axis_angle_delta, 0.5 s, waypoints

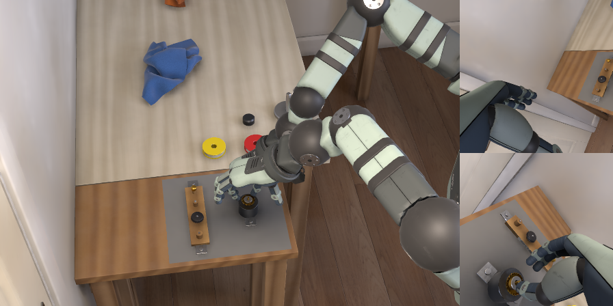R 532 -61 68, 1 0 -100, 93 37 1, 24, tips 12 22 105, 20 57 105, 5 59 105, -9 34 52. L 477 128 319, 0 0 -100, -100 0 0, 81, tips 13 10 103, 18 -89 104, 3 -89 105, -11 -90 102. Base. Camera 309 871 1327, 17 -63 -76, -97 -24 -2

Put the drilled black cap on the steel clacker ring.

right position: 8.1 4.8 -1.1; rotation: -0.49 0.85 0.17 0.1; gripper: 3.7; thumb: 0.0 -0.7 0.0; index: 0.0 0.7 0.0; middle: 0.0 0.5 0.0; ring: 0.0 0.0 0.3
left position: 0.1 0.1 0.0
